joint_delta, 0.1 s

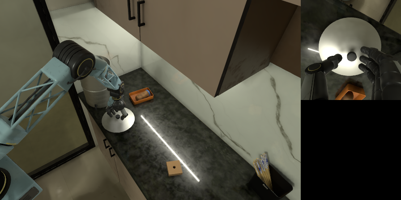R joints 6 63 14 88 -17 31 -74, 788 66 61, -1 7 -100, 0 100 7, 52, tips 0 -39 176, 30 36 178, 0 37 178, -30 37 178. Torso joints 694. Camera 161 -621 1141, 58 39 -72, 56 -83 1

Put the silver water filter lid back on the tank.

R520513516497504489482492t500505500i500496500m500495500r500495500
